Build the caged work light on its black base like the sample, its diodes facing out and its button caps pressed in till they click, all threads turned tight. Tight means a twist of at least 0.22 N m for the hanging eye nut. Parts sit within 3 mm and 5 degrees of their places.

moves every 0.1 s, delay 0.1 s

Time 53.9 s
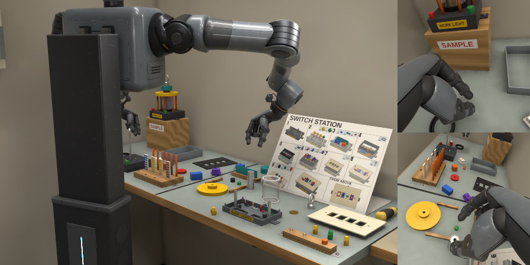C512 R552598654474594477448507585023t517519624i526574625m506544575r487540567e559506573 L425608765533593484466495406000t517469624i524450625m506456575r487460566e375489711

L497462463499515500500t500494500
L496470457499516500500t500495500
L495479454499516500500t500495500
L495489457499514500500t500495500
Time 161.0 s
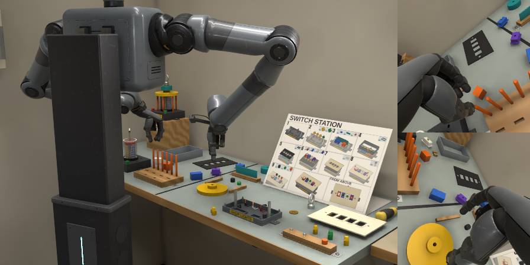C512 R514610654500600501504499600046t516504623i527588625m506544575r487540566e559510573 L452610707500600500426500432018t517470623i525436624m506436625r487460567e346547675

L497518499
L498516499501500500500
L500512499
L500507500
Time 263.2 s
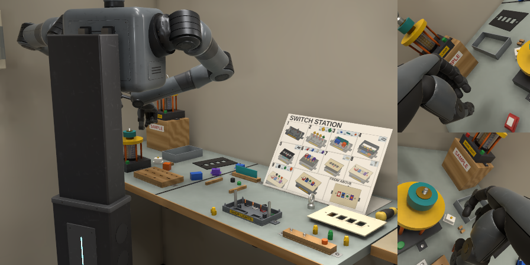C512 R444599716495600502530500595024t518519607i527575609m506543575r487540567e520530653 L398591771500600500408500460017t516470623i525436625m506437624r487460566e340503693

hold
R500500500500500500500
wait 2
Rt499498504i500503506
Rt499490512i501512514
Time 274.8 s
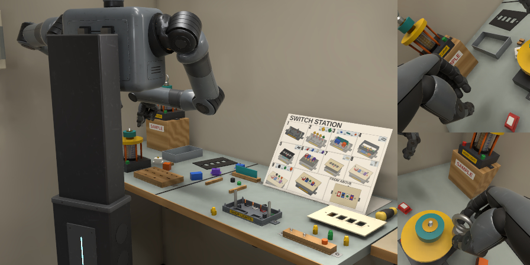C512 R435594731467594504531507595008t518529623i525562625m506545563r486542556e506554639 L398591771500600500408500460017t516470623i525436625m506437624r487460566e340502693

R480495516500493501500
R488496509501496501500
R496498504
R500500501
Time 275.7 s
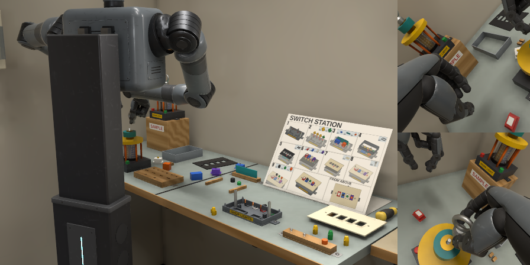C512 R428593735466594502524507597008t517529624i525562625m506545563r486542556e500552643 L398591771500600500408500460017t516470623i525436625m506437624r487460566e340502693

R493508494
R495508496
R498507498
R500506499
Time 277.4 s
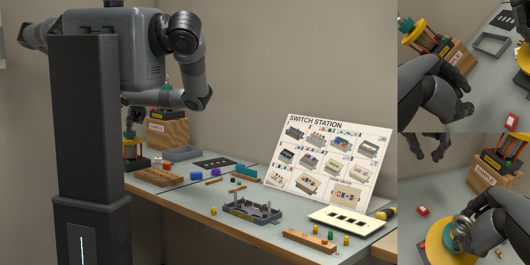C512 R425599733466594503524506597008t516529623i525562625m506545563r486542556e498554641 L398591771500600500408500460017t516470623i525436625m506437624r487460566e340502693

Rt501503499i500497499
Rt500499500i500501500
Rt500499500i500501500
Rt500498500i500502500
Rt500498500i500502500
Rt500494500i500507500m500500502r500499502
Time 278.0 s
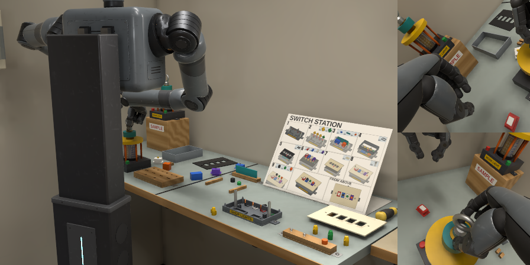C512 R425600733466594503524506597012t516527623i525565625m506545563r486542556e498554641 L398591771500600500408500460017t516470623i525436625m506437624r487460566e340502693

Rt501494500i501508500m500499505r500499505
Rm500498507r500499505
Rm500499508r500499506
R500499500t500498500i500502500m500500507r500499505
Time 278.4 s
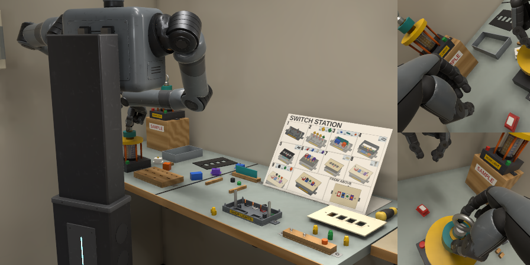C512 R425600733466594503524506597020t517521623i526572625m506543570r487541562e498554641 L398591771500600500408500460017t516470623i525436625m506437624r487460566e340502693

R499494500t500493500i501507500m500501506r500499504
R499488500500500499500t500488500i501511500m500501504r500500503
R499485499500500498500e504494506
R500486498500500497500
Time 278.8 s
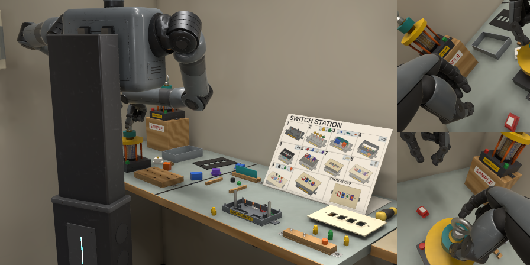C512 R425595733467594503524506597035t517511623i527582625m506544576r487540566e499553643 L398591771500600500408500460017t516470623i525436625m506437624r487460566e340502693

R500489496499500492500i500502500m500500499
R498491495499500488500
R497494494499500485500
R497496493498501484500e490486514
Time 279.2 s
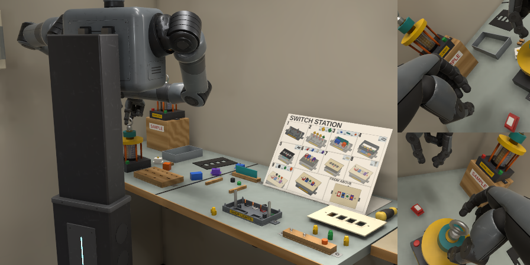C512 R425592731483599502525503597039t517509623i527584625m506544575r487540567e496549646 L398591771500600500408500460017t516470623i525436625m506437624r487460566e340502693

R497498492498501486500e494482516
R498500492499500489500e498483514
R501501492e501489509
R502502491500500498500e505495503
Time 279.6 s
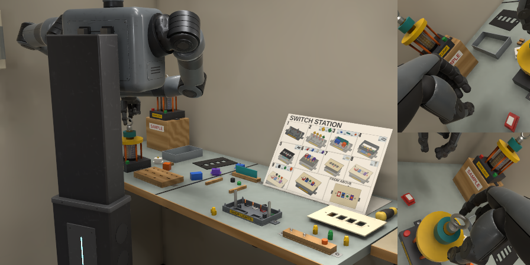C512 R425591727499600500526500597039t517509623i527584625m506544575r487540567e495543652 L398591771500600500408500460017t516470623i525436625m506437624r487460566e340502693

R504502491500500499500
R506501491
R505500490
R501500489
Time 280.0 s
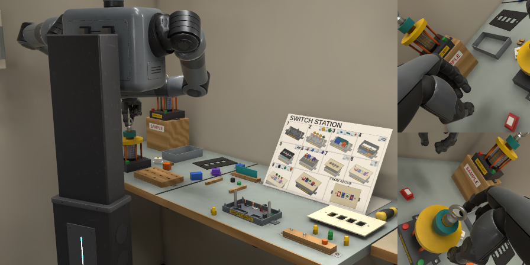C512 R427592724500600501526500597040t517509623i527587625m506544575r487540567e498544651 L398591771500600500408500460017t516470623i525436625m506437624r487460566e340502693

R498500489
R495500489i500495500
R490499491i499493500
R486499494i499491500
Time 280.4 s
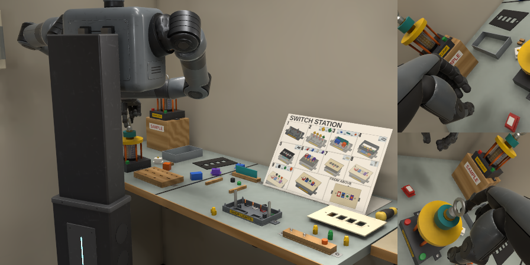C512 R426592720500600500527500596042t517509623i527590624m506544575r487540567e498545650 L398591771500600500408500461017t516470623i525436625m506437624r487460566e340502693

R484500499i499490500e490494506
R481500503i499490501e490490509 L497500499500499500500
R481500507i499492501e490489509 L495501500
R481500509e492489509 L494501501
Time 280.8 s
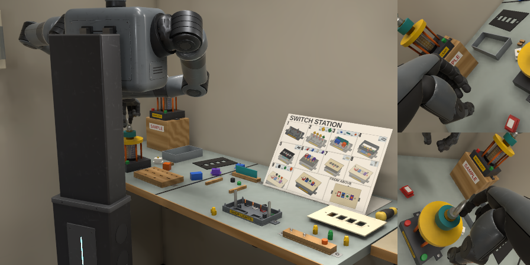C512 R425592722501600501530499595036t517509623i526579625m506544575r487540567e495542653 L400590770499600500408500460017t516470623i525436625m506437624r487460566e340502693

R483500511i500501500e494489509 L493501502
R486501513i501505500e497489508
R489501512499494500500i501511500e501489507
R493501510i502517500e504491505 L494504504
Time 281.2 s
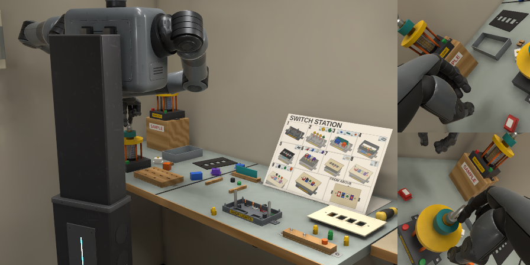C512 R426592724500600501529499596030t517509623i525567624m506544575r487540567e496538655 L399590769500600501408500460017t516470623i525436625m506437624r487460566e340502693

R497501507i502521500e507494503
R500501504i502525500 L497504505
R501501499i503526500 L499503504
R501501494i502516499 L501501503
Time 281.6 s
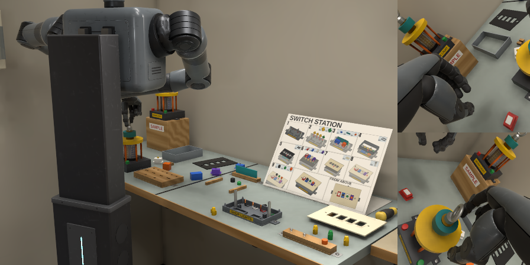C512 R426592724500600501526499596041t517509623i527589624m506544575r487540567e500537656 L397591771500600500409500459017t516470623i525436625m506437624r487460566e339502693

R499500489499499500500
R497499487i500501500 L503498498500501500500
R494499490500500500500i500496501 L503499498
R490500495i499493501
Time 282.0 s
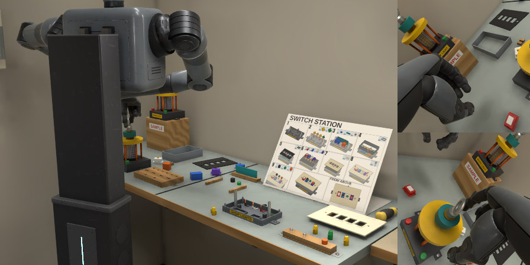C512 R426592720500600500526500596045t517509623i528596624m506544575r487540567e501538655 L398591770500600500408500460017t516470623i525436625m506437624r487460566e340502693

R487501500i499491501
R484501503i499489501 L498501501
R482501505i499489501e487493506 L496500500
R481501507i499490501e489489508
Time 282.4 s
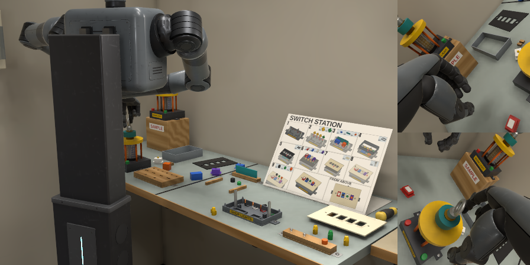C512 R425592721500600501530499595041t517509623i527588625m506544575r487540567e497538655 L400590771500600500408500461017t516470623i525436625m506437624r487460566e341502694

R482501510499495500500e491489508 L492501501500499499500
R483502512i500495500e493489507 L491503502
R487502510
R495502507
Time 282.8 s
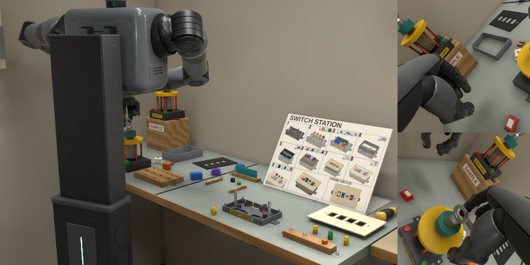C512 R422593726500600501528499596039t517509623i527584625m506544575r487540567e495534658 L398591771500600500408500460017t516470623i525436625m506437624r487460566e340502693

R506500501 L498500499
R514498496i500501500 L505497497
R517499492500500501500i500503500 L509497498500501501500
R513500491 L507499500
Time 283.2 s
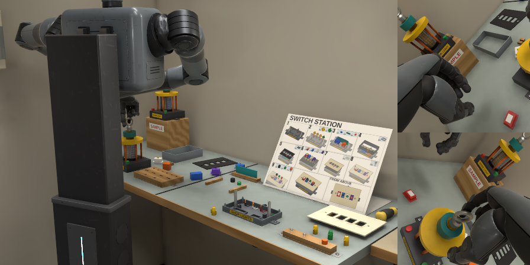C512 R426592725500600500526500597038t517509623i527582625m506544575r487540567e500534657 L397591770500600500408500460017t516470623i525436625m506437624r487460566e340502693

R504501491i500502500
R500502491
R493500490 L498500500
R491499491 L499499498
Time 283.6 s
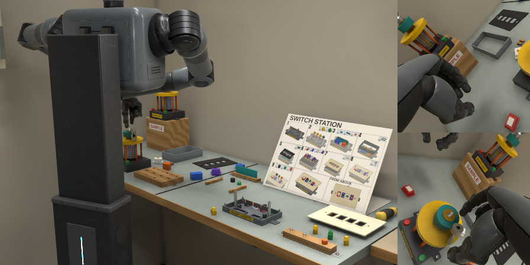C512 R426593721500600500526500597039t517509623i527584625m506544575r487540567e502535656 L398591771500600500408500460017t516470623i525436625m506437624r487460566e340502693

R489499495 L499499498
R488500500e489496504
R489500505e489495504
R492500509
